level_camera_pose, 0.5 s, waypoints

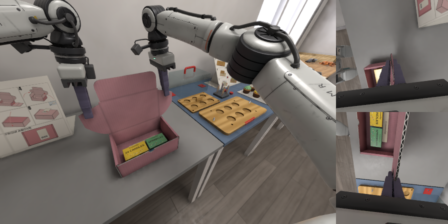R -9 233 461, 12 99 7, -48 0 87, 2. L -274 234 308, -12 99 -7, -48 0 88, 11. Base. Camera 440, 0 60 80, 100 0 0
R498558365512599507452500587002 L431559327488599493452500588011 B500500500

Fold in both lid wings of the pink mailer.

R498559364512599507460499591000 L432559326489599492441499580000
